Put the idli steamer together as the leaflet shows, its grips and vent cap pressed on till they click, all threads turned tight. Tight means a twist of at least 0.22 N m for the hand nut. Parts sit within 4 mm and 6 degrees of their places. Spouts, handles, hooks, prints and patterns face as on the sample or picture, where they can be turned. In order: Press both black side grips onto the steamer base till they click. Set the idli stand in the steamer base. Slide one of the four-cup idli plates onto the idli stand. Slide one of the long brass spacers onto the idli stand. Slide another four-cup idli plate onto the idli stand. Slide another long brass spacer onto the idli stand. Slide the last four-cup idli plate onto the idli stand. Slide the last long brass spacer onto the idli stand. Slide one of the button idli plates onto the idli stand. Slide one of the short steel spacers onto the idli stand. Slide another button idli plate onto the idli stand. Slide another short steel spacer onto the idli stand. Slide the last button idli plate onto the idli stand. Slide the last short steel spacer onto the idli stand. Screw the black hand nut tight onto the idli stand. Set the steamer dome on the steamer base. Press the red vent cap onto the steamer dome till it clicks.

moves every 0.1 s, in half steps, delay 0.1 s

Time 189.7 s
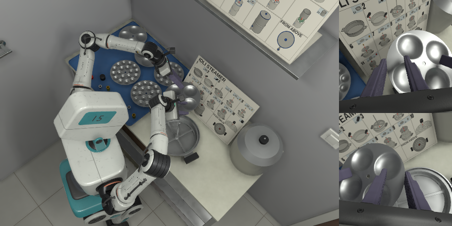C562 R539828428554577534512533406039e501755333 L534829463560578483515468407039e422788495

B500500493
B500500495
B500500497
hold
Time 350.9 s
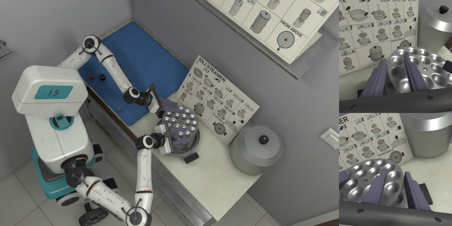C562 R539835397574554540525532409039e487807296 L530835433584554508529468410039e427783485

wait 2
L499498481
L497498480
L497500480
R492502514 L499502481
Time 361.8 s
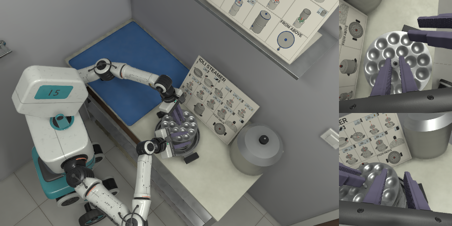C562 R540835393573554542527534410038e483809290 L532835414536591478447500415017e442793458

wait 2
L500500500
hold
L500502500
L500514500
L500524500
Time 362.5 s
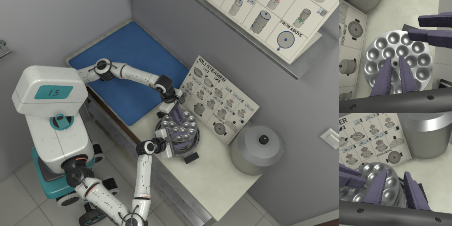C562 R540835393573554542527534410038e483809290 L532836414536591478447500415017e442794459

L500518500
hold
hold
hold
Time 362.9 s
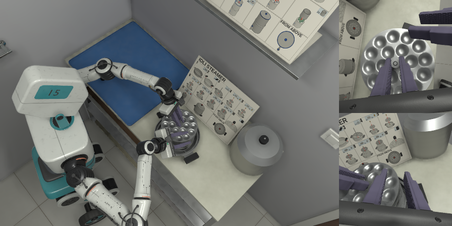C562 R540835393573554542527534410038e483809290 L532840414536591478447500415017e442795461

L500508500
L500514500
L500514500
L500510500500500500515
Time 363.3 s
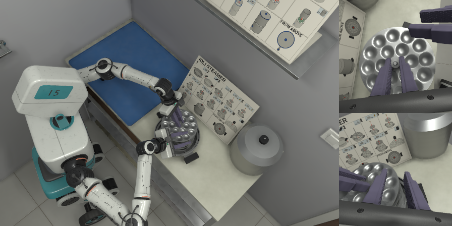C562 R540835393573554542527534410038e483809290 L532842414536591478447500415017e442796461

L500506500
hold
hold
hold
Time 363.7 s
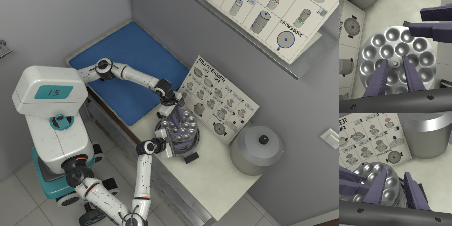C562 R540835393573554542527534410038e483809290 L532843414536591478447500415032e442797462

hold
L486484508
L472466517
R499494502 L463454525
R500486500 L460454526500500500515
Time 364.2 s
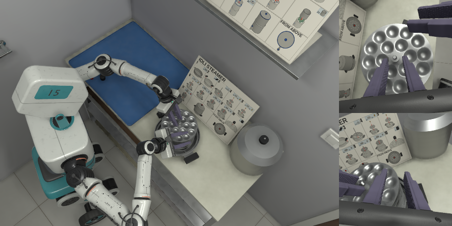C562 R540835393573554542527534410038e483809290 L527837417536591478447500415032e439793468

R500470500 L468462521
R500458500 L476474514
R500460500 L487486507
R501470498 L496496503
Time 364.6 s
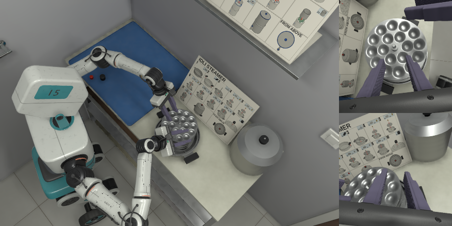C562 R540827393573554542527534410038e483807291 L522831421536591478447501415047e436789474

R501484498
R500494500
L500500500
hold
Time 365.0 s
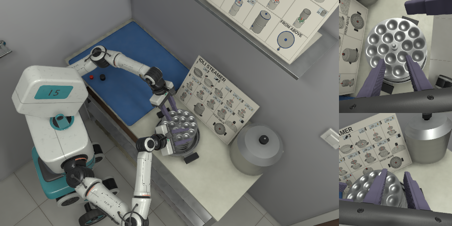C562 R540825393573554542527534410038e483806292 L522830421536591478447500415047e436789474

B500500501
B500500507
B500500517
B500500530
R500500504 L501500503 B500500542
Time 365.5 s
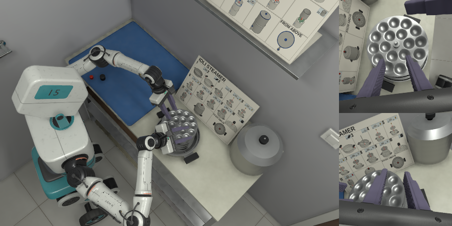C562 R540825398571554545530534411038e488806297 L520830425537591479450500413047e432789476

L500500504 B500500552
B500500560
R499500502 B500500567
B500500572
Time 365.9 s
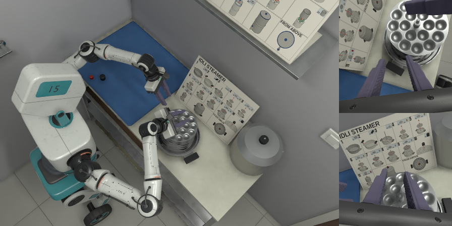C562 R536825421564554555543534416038e499806311 L513830445539591485463500407047e420790482

B500500574
R500500500 B500500574
B500500572
B500500568
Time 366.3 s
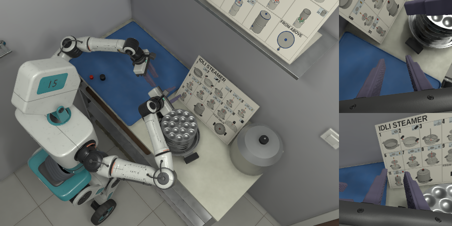C562 R525825454550554568561534428038e513806339 L497830472542591494485500401047e397790487

B500500562
B500500554
B500500544
R501500497 B500500533
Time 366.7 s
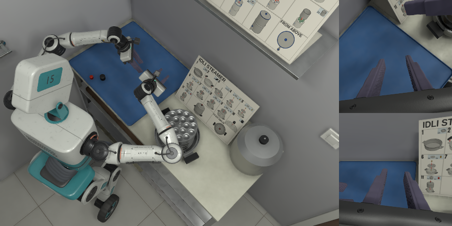C562 R508825482535554577574534442038e521806369 L477830494542591503506500400047e375790487

B500500521
R503500497 L501500497 B499500509
L503500497500500500500 B492500501
B477500499
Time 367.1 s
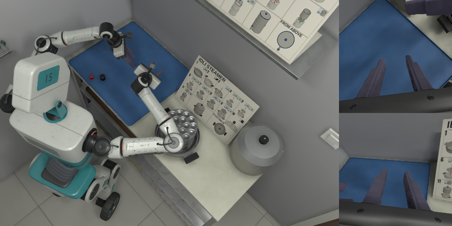C562 R502825488531554578577534446038e522806374 L471831499542591505511500401047e371790487

B462500500
B453500501
B452500501
B459500500
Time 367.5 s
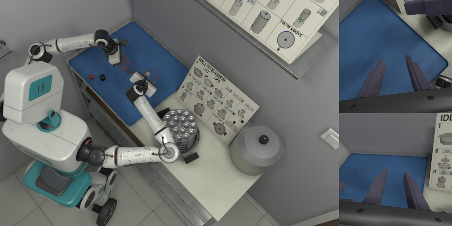C562 R495825472531554579577534447038e513806355 L464830482542591505511500401047e362790468

B472500500
B488500500
hold
hold
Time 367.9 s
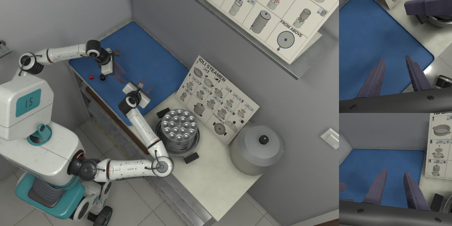C562 R491824462531553579577534447038e510806348 L459830472542591505511501401047e359790461

hold
R499498498
hold
hold
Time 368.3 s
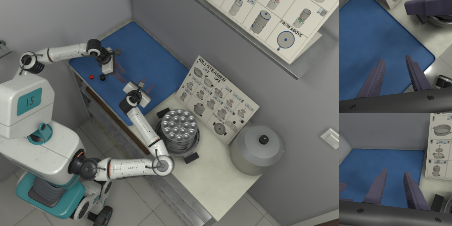C562 R491825463531554579577534447038e510806349 L460830473542591505511500401047e359790462

L484518515498496505500
L469536530497492510500
L455552544497490514500
L446562552494488517500
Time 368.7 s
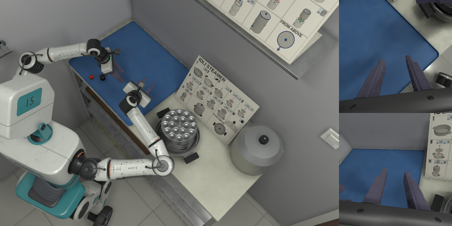C562 R491825463531554579577534447038e510806349 L455836478537593505515499401047e358791463

L441566556495486519500
L440568555495484519500
L440568555495484519500
L443568556495486519500
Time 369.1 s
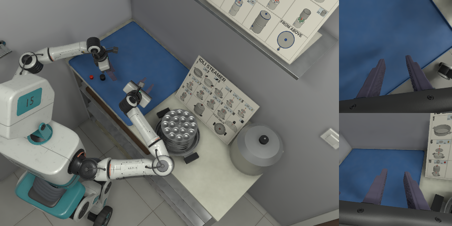C562 R491825463531554579577534447038e510806349 L442851490523597504526498404047e355796467

L443566556495486519500
L442564554495486519500
L445560550497488519500
L451556544498488516500
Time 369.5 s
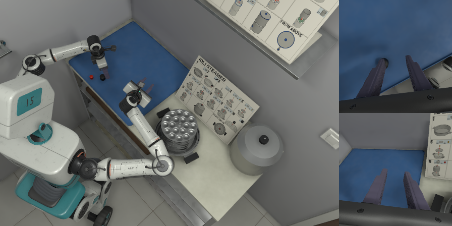C562 R491825463531554579577534446038e510806349 L427867503507600501538499407047e356805468

L463540532498490512500
L476526521497494508500
L489512511500498504500
hold
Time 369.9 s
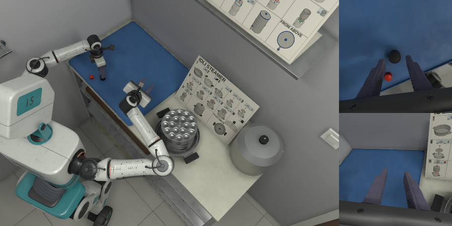C562 R491825463531554579577534446038e510806349 L422873508500600499542499409047e358808468

hold
hold
hold
L501500502
hold
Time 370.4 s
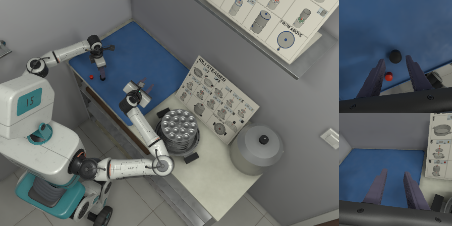C562 R491825463531554579577534447038e510806349 L422873509500600500542500409047e358808468

hold
hold
L500518500500498500500
L500534500500496500500
L500542500
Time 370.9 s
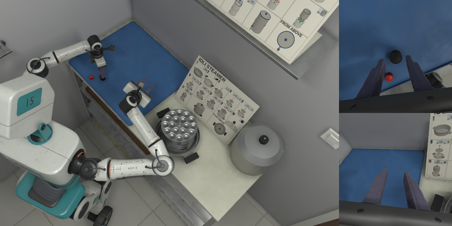C562 R491825463531554579577534447038e510806349 L422876509500600500543500410047e358810468

L500540500
L500532500
L500522500
L500512500
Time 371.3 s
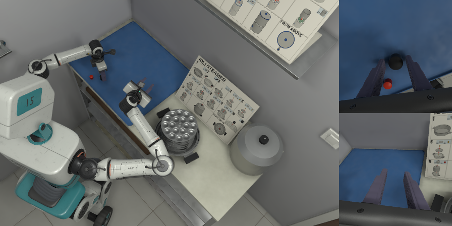C562 R491825463531554579577534447038e510806349 L422883509500600500544500410047e358813469

hold
hold
L500498500500500500460
L500498500500500500460
L500500500500500500460
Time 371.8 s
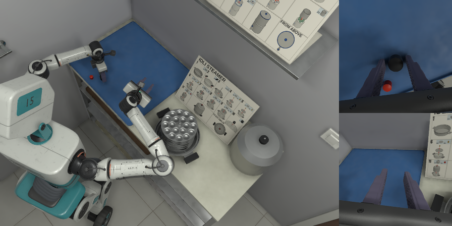C562 R491825463531554579577534447038e510806349 L422885509500600500544500410047e358814469

L500500500
L500500500500500500469
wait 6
L500476500
L501448497
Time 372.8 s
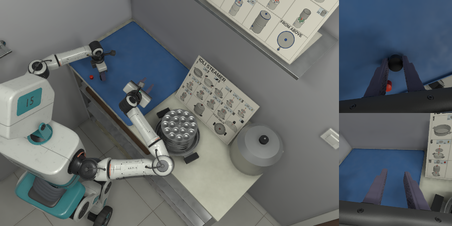C562 R491825463531554579577534447038e510806349 L422885509500600500544500410031e358814469

L504424490501498497500
L506412478503498492500
L508408471504498490500
L509410464504496490500
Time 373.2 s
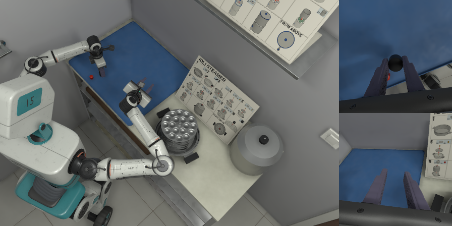C562 R491825463531554579577534447038e510806349 L423869506503600502545501410031e355806469

L512412461506496489500
L514410460506496487500
L512410461506496487500
L512412461506496487500
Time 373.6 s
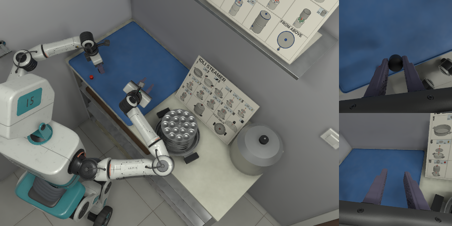C562 R491825463531554579577534447038e510806349 L426847497513599508548501412031e346793469

L511418463504498490500e485454484
L509428468505498491500
L508446477503498492500
L505464485
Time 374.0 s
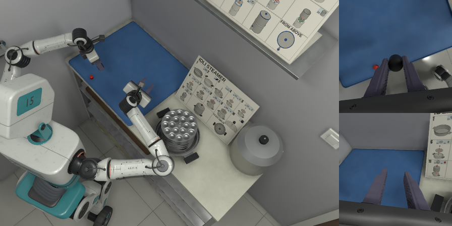C562 R491825463531554579577534447038e510806349 L428831490520597512549501413031e343785466

L501482493499500498500
hold
hold
hold
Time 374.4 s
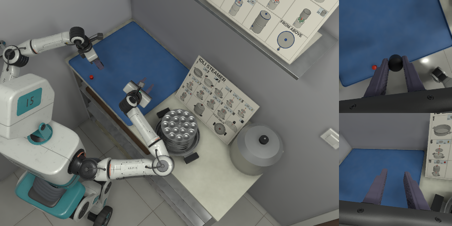C562 R491825463531554579577534446038e510806349 L428826488522597513550500413031e343783465

hold
hold
L500502500
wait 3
B500500498
B500500491
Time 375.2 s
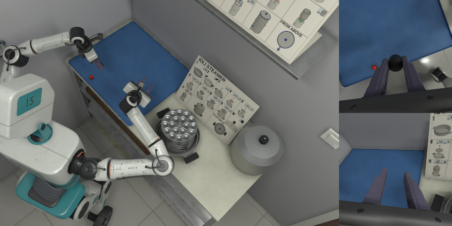C562 R491825463531554579577534447038e510806349 L428826488522597513550500413031e343783465

B500500482
B500500472
R501500497 B500500462
L502500499 B500500454
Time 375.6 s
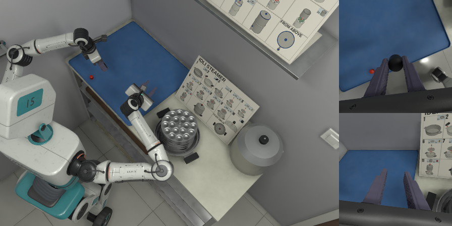C562 R496825457535554577574534443038e509806342 L435826485523597511545500411031e348783467

L502500499502500499500 B500500447
R502500499 L502500499 B500500440
B500500434
B500500429
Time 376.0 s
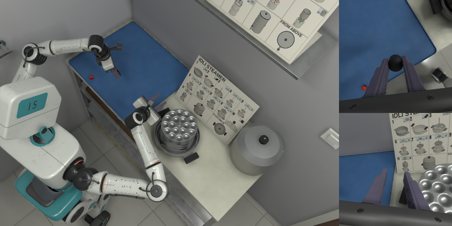C562 R512825432548554569562534430038e502806313 L457827471525597507528500404031e371783470

B500500425
B500500423
B500500422
B500500421
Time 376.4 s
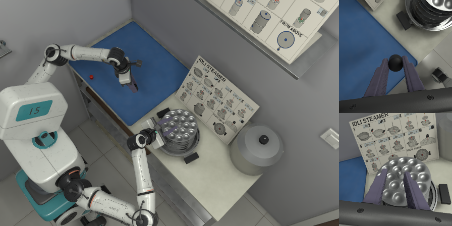C562 R524825398563554556544534417038e486806284 L480827449526597501505500400031e397783467

B500500422
R500500497 B500500424
B500500428
R500500500 B500500432
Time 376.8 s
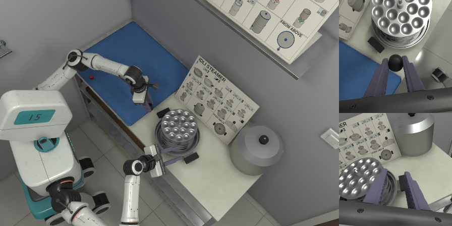C562 R528825365573554541526534410038e470806265 L496827425526597496484500401031e415783461

B500500438
R499500502 B500500445
R499500502 B500500452
B500500460
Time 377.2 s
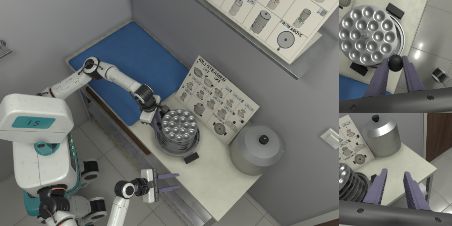C562 R525825332581554525506534406038e445806245 L506826397524597491463500407031e437783449

R501500502 B500500469
L500500502 B500500478
B500500487
R500500502 L499500504 B503500496
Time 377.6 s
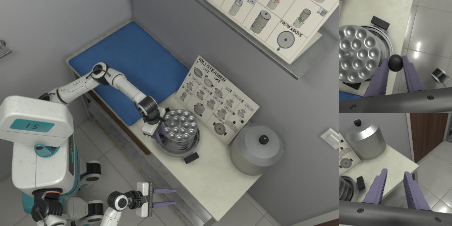C562 R523825320582554518498534406038e438806241 L509826386523597489455500411031e442783445

L500500502 B513500500
B528500501
R506504501 L504502499500500502500 B542500500
B550500500
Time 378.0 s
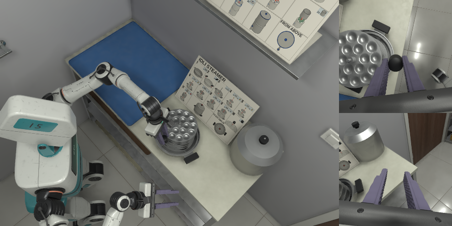C562 R527824320583553517498534406038e443806242 L514826386524596488455500411031e449783446

L502502500 B552500500
B547500500
B536500499
B520500500
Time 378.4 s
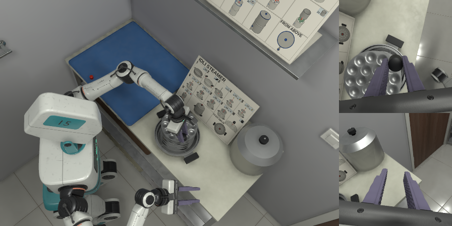C562 R552825324582554517498534406038e468806245 L539827390523597488455500411031e474783449

hold
hold
hold
hold
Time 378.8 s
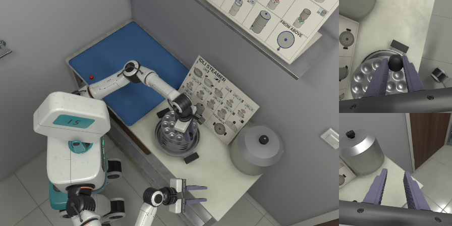C562 R555825324582554517498534406038e470806246 L541826390523597488455500411031e476783450

hold
hold
hold
L486504522503496507500
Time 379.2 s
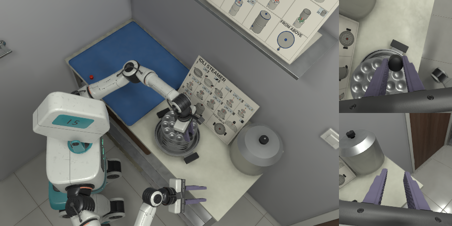C562 R555825324582554517498534406038e470806246 L541826390523597488455500411031e475783450

L470510547506492513500
L456514569507488518500
L447516581508484522500
L446514579508484522500
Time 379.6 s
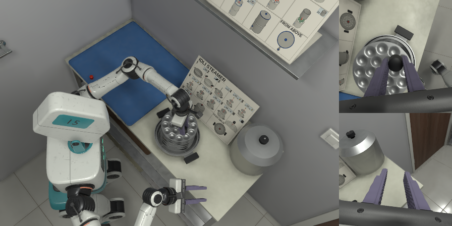C562 R555825324582554517498534406038e470806246 L532829404512599494463499407031e473784458

L452512570508486520500
L466510550507490516500
L480506531504494509500
L491502515503498505500
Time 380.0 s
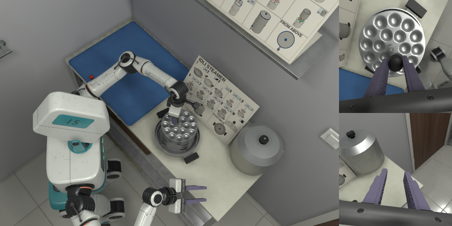C562 R555825324582554517498534406038e470806245 L525831415501600499470499404031e470785463

L497500505
L500500500
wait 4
L498498498
hold
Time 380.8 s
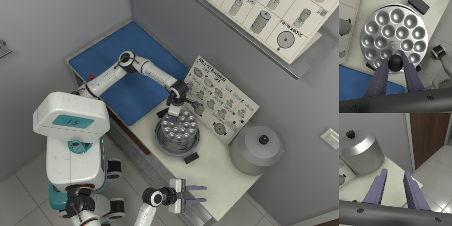C562 R555825324582554517498534406038e470806246 L524832416500600500471500404031e470785464

hold
hold
L515502497
L528504493
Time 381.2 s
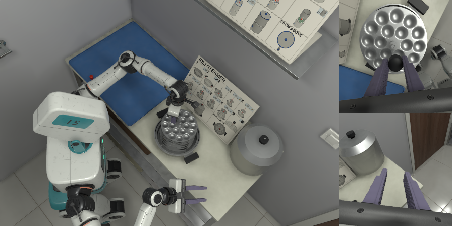C562 R555825324583554517498534406038e470806246 L525831416500600500471500404031e470785463

L532506492
L530504492
L521504496
L513506498
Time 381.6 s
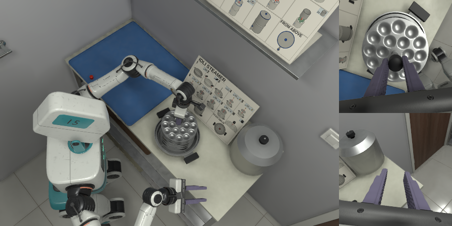C562 R555825324582554517498534406038e470806246 L531832414500600500471500404031e474786458

L504506499
L500508500
L500508500
L500508500
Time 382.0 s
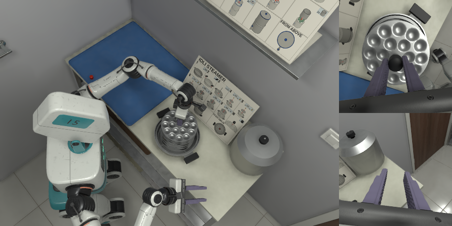C562 R555825324582554517498534406038e470806246 L532834414500600500471500404031e474787458

L500510500
L500508500
L500504500
hold
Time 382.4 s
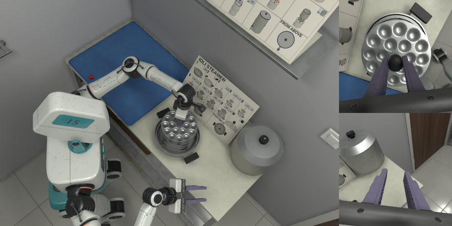C562 R555825324582554517498534406038e470806246 L532836414500600500471500404031e474787458

hold
L500504500
L500508500500506500500
L500508500500540500500
L500508500500578500500
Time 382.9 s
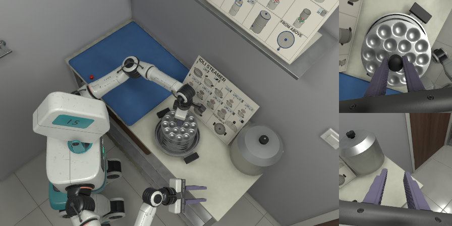C562 R555825324583554517498534406038e470806246 L532836414500600500469500405031e474788459

L500508500500594500500
L500508500500598500500
L502508500500598500500e502508502
L502508500500598500500e502506502
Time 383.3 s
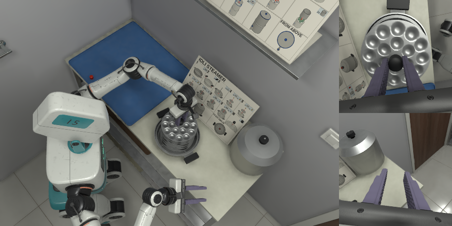C562 R555825324583554517498534406038e470806246 L531836414500600500418500443031e475790459

L502508500500598500500e502506502
L502508502500596500500e498496502
L502508502500596500500e497498504
L502508502500598500500e501506504
